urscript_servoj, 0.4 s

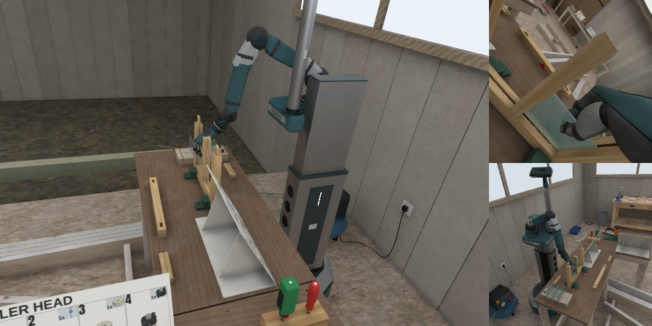R joints -81 55 115 -30 -15, 139 514 156, 16 4 -99, -4 100 3, 0, tips 15 39 124, 21 53 126, 4 53 126. Torso joints 817. Base. Camera -1251 885 929, 80 -34 -49, -35 -93 9
servoj([-1.4071, 0.9619, 2.0055, -0.5208, -0.2604])
rq_move(255)
set_thumb([0.015, 0.039, 0.124])
set_index([0.021, 0.053, 0.126])
set_middle([0.004, 0.053, 0.126])
set_torso([0.817])
set_base([0.000, 0.000, 0.0000])

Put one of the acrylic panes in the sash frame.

servoj([-1.4066, 1.0049, 1.9815, -0.5427, -0.2608])
rq_move(254)
set_thumb([0.015, 0.046, 0.122])
set_index([0.021, 0.049, 0.124])
set_middle([0.004, 0.050, 0.124])
